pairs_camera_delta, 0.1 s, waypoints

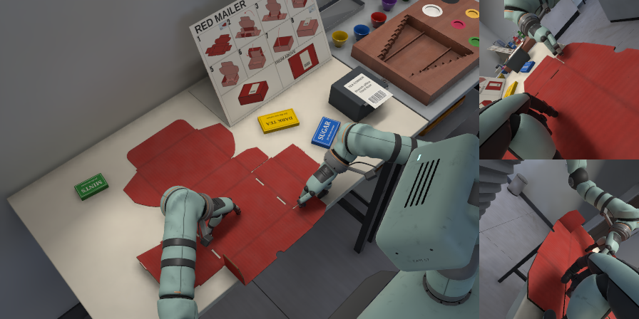R 179 108 1306, -15 65 75, -82 35 -46, 26, tips 13 12 91, 13 65 91, 5 37 63. L -38 155 1264, 2 59 81, -74 55 -39, 60, tips 13 11 102, 13 -86 105, 5 -37 62. Base. Camera 1116, -1 -60 -80

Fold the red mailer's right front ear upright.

R: position x=-4 y=-4 z=-9 rotation rx=+0.4 ry=+0.0 rz=-0.2 grip=-1 thumb thumb_x=+0 thumb_y=+1 thumb_z=+0 index index_x=+0 index_y=+0 index_z=+0 middle middle_x=+0 middle_y=+1 middle_z=-2 | L: position x=-2 y=+8 z=+7 rotation rx=-0.9 ry=-0.2 rz=-0.1 grip=-15 thumb thumb_x=+3 thumb_y=-6 thumb_z=+1 index index_x=+1 index_y=+14 index_z=+3 middle middle_x=+0 middle_y=+0 middle_z=+0 | base forward=+0 left=+1 turn_left=+0.0
